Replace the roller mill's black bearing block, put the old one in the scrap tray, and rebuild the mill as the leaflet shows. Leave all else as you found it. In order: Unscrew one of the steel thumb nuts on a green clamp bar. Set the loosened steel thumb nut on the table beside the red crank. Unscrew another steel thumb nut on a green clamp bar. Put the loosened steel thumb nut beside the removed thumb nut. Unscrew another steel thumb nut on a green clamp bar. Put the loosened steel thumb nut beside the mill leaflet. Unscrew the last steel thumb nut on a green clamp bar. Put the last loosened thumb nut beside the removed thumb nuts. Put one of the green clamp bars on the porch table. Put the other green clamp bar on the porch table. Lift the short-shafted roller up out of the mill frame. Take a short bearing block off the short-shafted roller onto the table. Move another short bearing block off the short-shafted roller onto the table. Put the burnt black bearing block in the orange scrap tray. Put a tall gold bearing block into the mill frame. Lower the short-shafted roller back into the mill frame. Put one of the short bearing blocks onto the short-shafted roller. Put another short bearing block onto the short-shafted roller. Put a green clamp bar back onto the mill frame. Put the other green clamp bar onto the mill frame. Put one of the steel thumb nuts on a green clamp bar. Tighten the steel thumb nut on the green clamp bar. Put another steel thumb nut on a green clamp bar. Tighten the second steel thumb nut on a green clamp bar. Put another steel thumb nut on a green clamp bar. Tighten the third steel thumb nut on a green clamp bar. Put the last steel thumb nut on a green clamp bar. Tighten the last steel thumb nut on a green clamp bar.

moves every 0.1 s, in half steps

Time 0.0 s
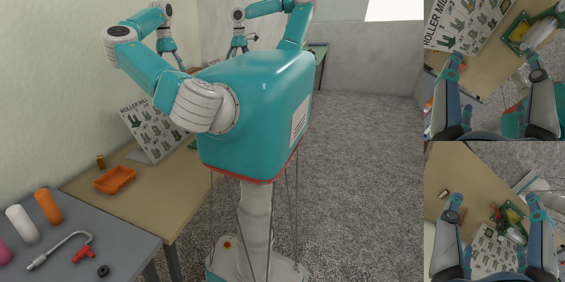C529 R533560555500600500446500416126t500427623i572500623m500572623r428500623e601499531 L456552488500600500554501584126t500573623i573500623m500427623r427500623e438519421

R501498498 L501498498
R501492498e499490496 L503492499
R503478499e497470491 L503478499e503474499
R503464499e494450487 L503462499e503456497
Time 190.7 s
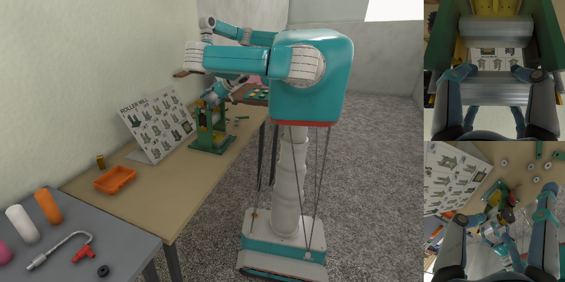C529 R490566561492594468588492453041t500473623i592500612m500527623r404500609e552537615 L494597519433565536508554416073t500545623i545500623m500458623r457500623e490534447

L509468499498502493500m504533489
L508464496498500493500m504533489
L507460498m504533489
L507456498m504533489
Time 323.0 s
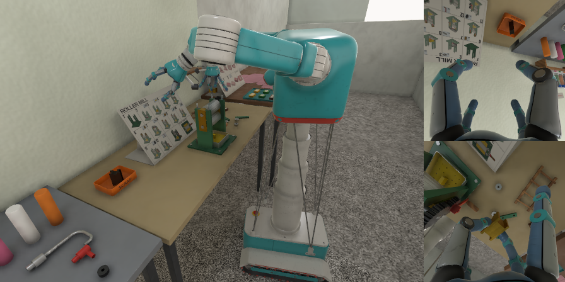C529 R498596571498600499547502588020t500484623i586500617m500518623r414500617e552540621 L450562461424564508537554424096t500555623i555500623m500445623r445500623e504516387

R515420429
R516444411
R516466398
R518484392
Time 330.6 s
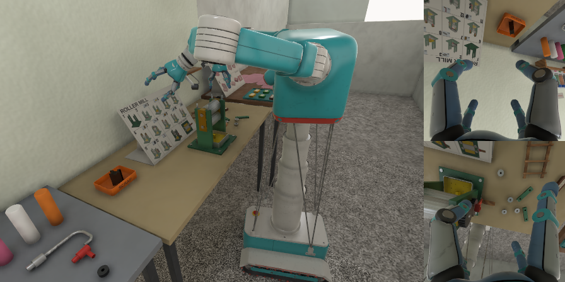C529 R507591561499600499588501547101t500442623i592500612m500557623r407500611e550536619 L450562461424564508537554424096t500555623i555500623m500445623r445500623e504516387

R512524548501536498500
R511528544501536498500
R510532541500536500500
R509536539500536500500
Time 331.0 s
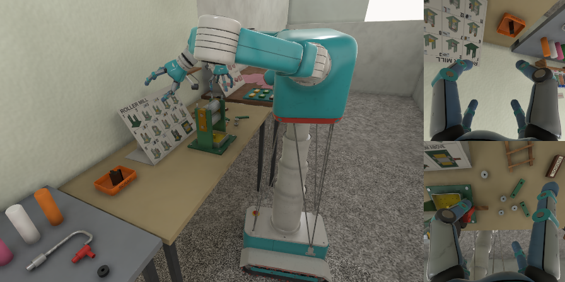C529 R510598571500600499598500521102t500442623i592500612m500557623r407500611e557539624 L450562461424564508537554424096t500555623i555500623m500445623r445500623e504516387

R507540536500538500500
R508546534500538500500
R509548532500536500500
R507548530500536500500
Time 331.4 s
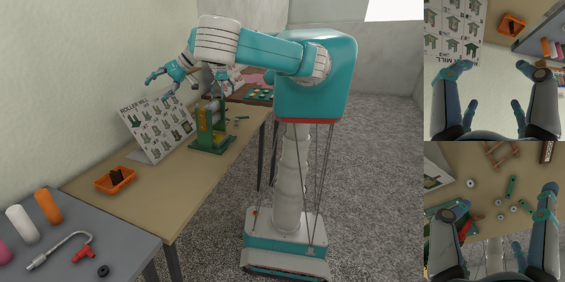C529 R511608578500600499600500494102t500442623i592500612m500557623r407500611e562543627 L450562461424564508537554424096t500555623i555500623m500445623r445500623e504516387

R507550532500536500500
R507550532500536500500
R507550532500536500500e517514507
R507548530499536502500
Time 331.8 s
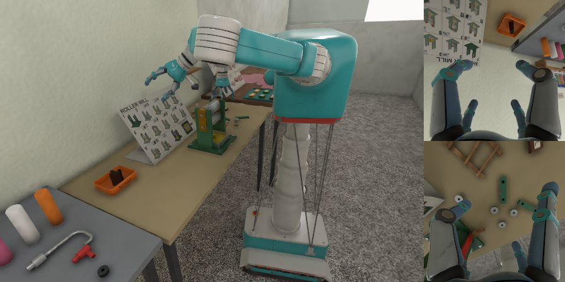C529 R513618584500600500596500470102t500442623i592500612m500557623r407500611e566547629 L450562461424564508537554424096t500555623i555500623m500445623r445500623e504516387

R507548530499536502500
R507548530500536500500
R505548529500536500500
R504548527500536500500
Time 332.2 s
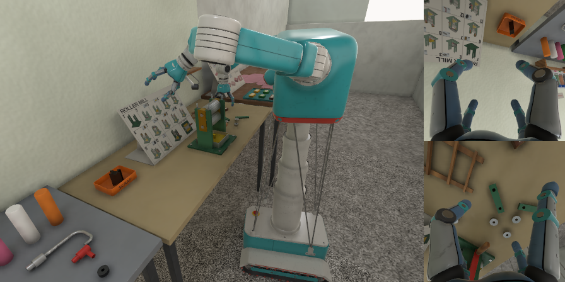C529 R514630592500600500582500443102t500442623i592500612m500557623r407500611e569551630 L450562461424564508537554424096t500555623i555500623m500445623r445500623e504516387

R505548523500538500500
R506548521500536500500
R505552518500534500500
R502552513500532500500
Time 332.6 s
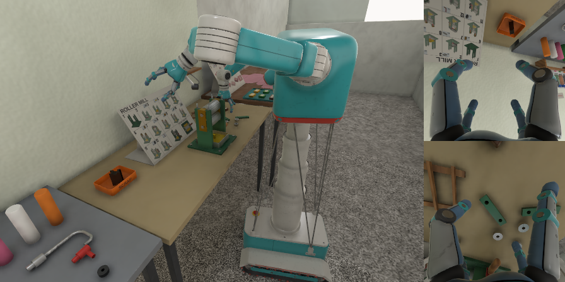C529 R515640596500600500566500425102t500442623i592500612m500557623r407500611e571557630 L450562461424564508537554424096t500555623i555500623m500445623r445500623e504516387

R501546509500528500500
R501532504499520502500
R502520501499512502500
R502508501500506500500
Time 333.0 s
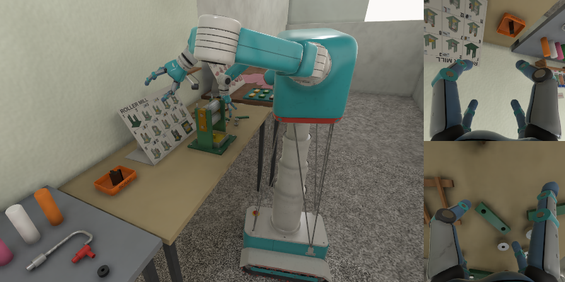C529 R515648597500600500554500416102t500442623i592500612m500557623r407500611e571562629 L450562461424564508537554424096t500555623i555500623m500445623r445500623e504516387

hold
hold
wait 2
R499512497t500504500m500497500r497500498
R499526497t500508501i503500498m500491501r499500499
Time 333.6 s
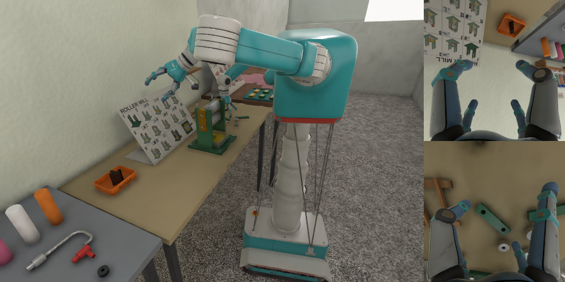C529 R515648597500600500553500415102t500442623i592500612m500557623r406500611e571563628 L450562461424564508537554424096t500555623i555500623m500445623r445500623e504516387

R499530497t500503500i504500496m500497500r498500498
R499524497t500499500i503500497m500501500
R501514498i503500498
Rm500502500r499500499
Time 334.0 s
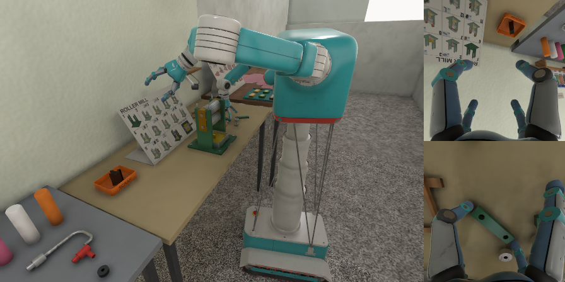C529 R515655597500600500553500415096t500445623i596500609m500555623r404500609e570566627 L450562461424564508537554424096t500555623i555500623m500445623r445500623e504516387

hold
Rt500505500m500496500
Rt500506500
Rm500496500
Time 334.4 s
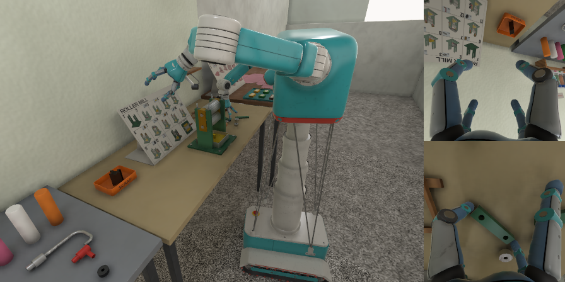C529 R515655597500600500553500415091t500449623i595500610m500553623r404500609e570566627 L450562461424564508537554424096t500555623i555500623m500445623r445500623e504516387

R500500500m500495500
Rm500495500
Rt500501500
Rt500502500m500499500
Rt500501500m500496500
Rt500504500i499500500m500491500r503500502
Rt500507499i496500503m500485499r505500504
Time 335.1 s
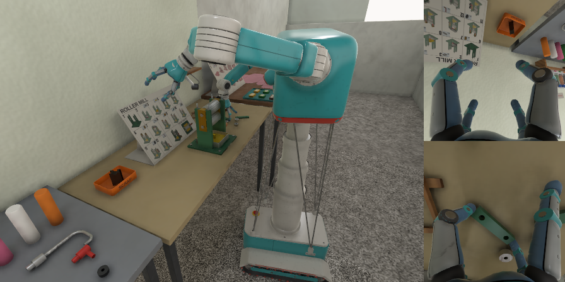C529 R515655597500600500553500415085t500451623i593500611m500549623r406500610e570566627 L450562461424564508537554424096t500555623i555500623m500445623r445500623e504516387

Ri494500505m500486499r505500504
Rt500509499i495500504m500486499r505500504
Ri497500502m500486499r505500504
Ri497500502r506500504
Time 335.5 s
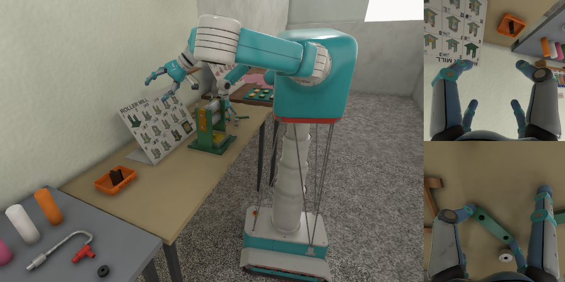C529 R515655597500600500553500415083t500451623i587500616m500548623r411500614e570566627 L450562461424564508537554424096t500555623i555500623m500445623r445500623e504516387

Rr506500504
Ri497500502r506500504
Rr506500503
R502494501r506500503
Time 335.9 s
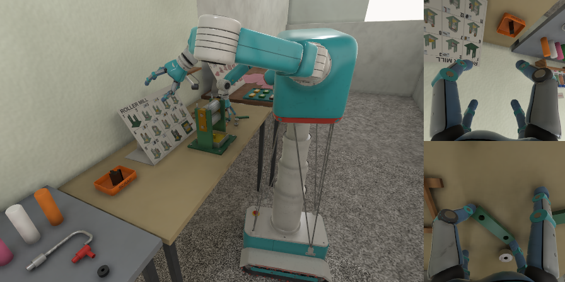C529 R515655597500600500553500415083t500451623i584500618m500548623r419500619e570566627 L450562461424564508537554424096t500555623i555500623m500445623r445500623e504516387

R502484501r506500503
R500478500
R501480498r504500502
R503484499
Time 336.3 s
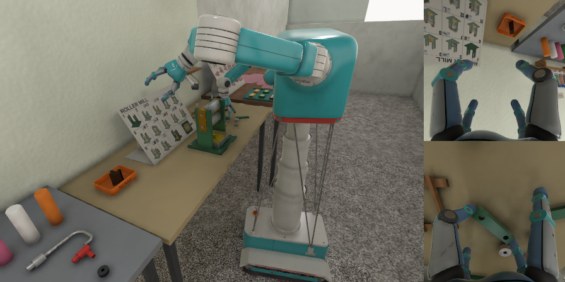C529 R515651597500600500553500415083t500451623i583500619m500548623r424500621e570564628 L450562461424564508537554424096t500555623i555500623m500445623r445500623e504516387

hold
hold
hold
hold
R501482498500498500500e497486503
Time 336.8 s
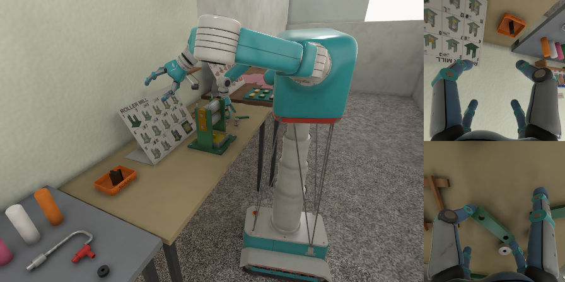C529 R515651597500600500553500415083t500451623i583500619m500548623r425500622e570564628 L450562461424564508537554424096t500555623i555500623m500445623r445500623e504516387

R501460498500496500500e499472508
R500432494501492503500e503460511
R501412484499488502500
R498404472500484500500
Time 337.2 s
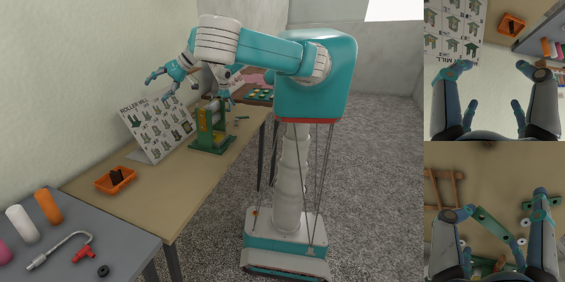C529 R514635594499600500559500419083t500451623i583500619m500548623r425500622e571556630 L450562461423564508537554424096t500555623i555500623m500445623r445500623e504516387

R497404463501484498500
R494404454502484501500
R493408449502484501500
R492410447500486500500
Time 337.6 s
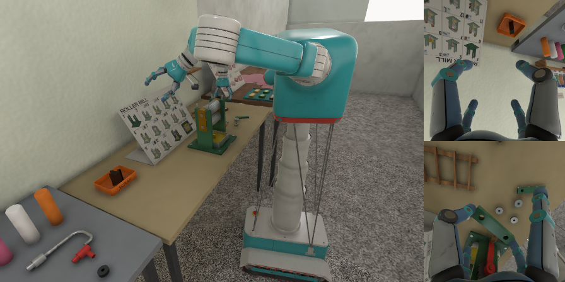C529 R512616584499600500568501427083t500451623i583500619m500548623r425500622e567548630 L450562461424564508537554424096t500555623i555500623m500445623r445500623e504516387

R493410445500486500500
R493410443500484500500
R492412441500484500500
R490422434500484500500e451466469
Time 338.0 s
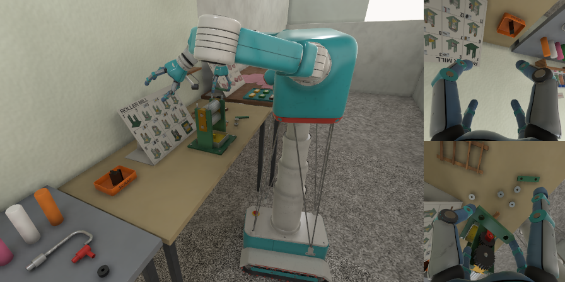C529 R510597572499600500576501435083t500451623i583500619m500548623r425500622e559541626 L450562461424564508537554424096t500555623i555500623m500445623r445500623e504516387

R487430424502484501500
R486446413502484501500
R485460405500484500500
R483474402500484500500
